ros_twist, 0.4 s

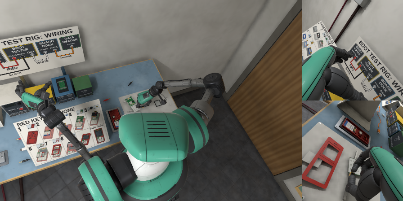R 382 -256 29, 0 2 -100, 27 96 2, 1, tips 18 35 106, 19 56 107, 7 45 62, -10 43 56, -22 42 51. L 541 239 460, 86 -44 -27, -47 -88 -4, 96, tips 15 12 123, 21 -106 124, 4 -106 125, -13 -107 122, -28 -104 102. Base. Camera -148 215 1326, 36 -36 -86, -56 -82 11

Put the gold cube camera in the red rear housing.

right_twist: {linear: {x: 0.096, y: 0.250, z: -0.002}, angular: {x: 0.00, y: 0.00, z: 0.00}}
right_gripper: {position: 0.000}
right_thumb: {thumb_x: 0.000, thumb_y: 0.000, thumb_z: 0.000}
right_index: {index_x: 0.000, index_y: 0.000, index_z: 0.000}
right_middle: {middle_x: 0.000, middle_y: 0.000, middle_z: 0.000}
right_ring: {ring_x: 0.000, ring_y: 0.000, ring_z: 0.000}
right_little: {little_x: 0.000, little_y: 0.000, little_z: 0.000}
left_twist: {linear: {x: 0.000, y: 0.000, z: 0.000}, angular: {x: 0.00, y: 0.00, z: 0.00}}
left_gripper: {position: 0.096}
left_thumb: {thumb_x: 0.000, thumb_y: 0.000, thumb_z: 0.000}
left_index: {index_x: 0.000, index_y: 0.000, index_z: 0.000}
left_middle: {middle_x: 0.000, middle_y: 0.000, middle_z: 0.000}
left_ring: {ring_x: 0.000, ring_y: 0.000, ring_z: 0.000}
left_little: {little_x: 0.000, little_y: 0.000, little_z: 0.000}
cmd_vel: {linear: {x: 0.000, y: 0.000}, angular: {z: 0.000}}
